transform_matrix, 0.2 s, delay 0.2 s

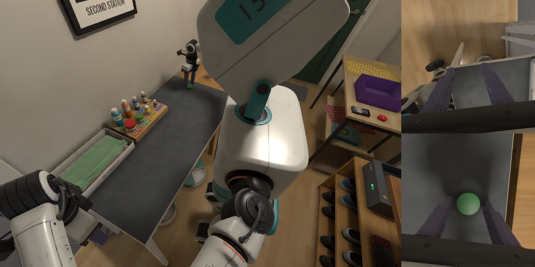R 427 -616 25, 8 -3 -100, -36 -93 0, 61. L 413 342 179, 0 0 -100, 97 -23 0, 52. Base. Camera 137 394 728, 12 -65 -75, -97 -24 5
right matrix: 0.929 -0.361 0.082 0.427 -0.360 -0.932 -0.030 -0.616 0.087 -0.001 -0.996 0.025; gripper: 0.061
left matrix: 0.229 0.973 0.004 0.413 0.973 -0.229 -0.003 0.342 -0.002 0.005 -1.000 0.179; gripper: 0.052
base: 0.000 0.000 0.000

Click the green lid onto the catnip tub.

right matrix: 0.929 -0.361 0.084 0.427 -0.360 -0.933 -0.033 -0.617 0.091 0.000 -0.996 0.016
